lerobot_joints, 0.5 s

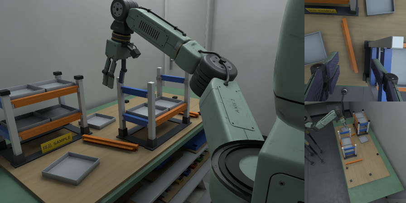R joints 62 111 -68 58 98 -104 1, 790 -297 284, 26 1 -96, 3 -100 0, 57. Torso joints 614. Base. Camera 203 256 461, 57 -76 -31, -80 -60 -1
{"j1.pos": 61.8, "j2.pos": 110.9, "j3.pos": -68.1, "j4.pos": 58.1, "j5.pos": 97.7, "j6.pos": -103.6, "j7.pos": 0.5, "grip.pos": 47, "t1.pos": 613.7, "forward.pos": 0.0, "left.pos": 0.0, "turn_left.pos": 0.0}

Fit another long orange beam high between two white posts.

{"j1.pos": 50.4, "j2.pos": 104.8, "j3.pos": -74.7, "j4.pos": 50.3, "j5.pos": 94.2, "j6.pos": -95.9, "j7.pos": -6.3, "grip.pos": 48, "t1.pos": 612.7, "forward.pos": 0.0, "left.pos": 0.0, "turn_left.pos": 0.0}
